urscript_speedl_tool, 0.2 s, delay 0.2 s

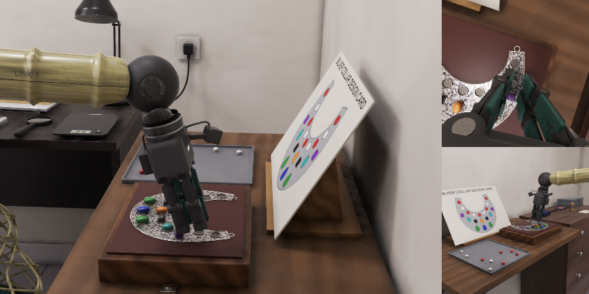R -47 449 874, 25 97 -1, -6 0 -100, 18. Base. Camera 1380, 0 35 94, 100 -1 0

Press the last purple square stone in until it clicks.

speedl(in_tool([0.005, 0.000, -0.001, 0.00, 0.00, 0.00]), a=5)
rq_move(255)
set_base([0.000, 0.000, 0.00])
